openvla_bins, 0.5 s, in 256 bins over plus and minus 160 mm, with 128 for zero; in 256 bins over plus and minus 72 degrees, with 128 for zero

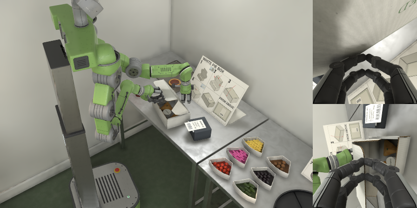R 30 -44 2089, 77 21 60, -51 77 39, 0, tips 18 -6 146, 18 4 147, -18 6 146, -18 -5 146. L 197 -22 2245, 10 73 68, 22 -68 70, 0, tips 18 8 146, 18 -5 146, -18 -5 146, -18 8 146. Base. Camera 1562, 0 -76 -66

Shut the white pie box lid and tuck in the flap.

126 171 165 128 128 128 0 128 128 128 128 128 128 128 128 128 128 127 128 118 130 112 128 128 128 0 128 128 128 128 127 128 128 128 128 128 128 128 128 128 128
